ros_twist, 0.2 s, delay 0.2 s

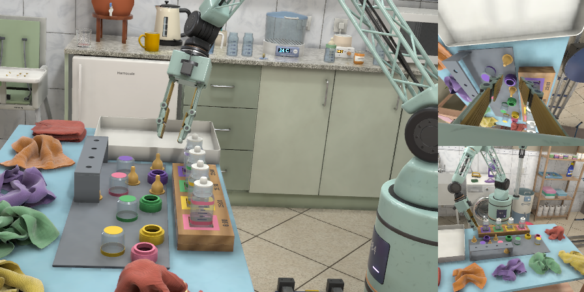R 691 -347 130, 23 43 -87, -96 24 -13, 50. Base. Camera 732 1453 683, -10 -95 -31, -99 8 8

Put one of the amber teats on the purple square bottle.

twist: {linear: {x: 0.055, y: -0.018, z: -0.036}, angular: {x: -0.60, y: 0.28, z: 0.20}}
gripper: {position: 0.050}
cmd_vel: {linear: {x: 0.000, y: 0.000}, angular: {z: 0.00}}
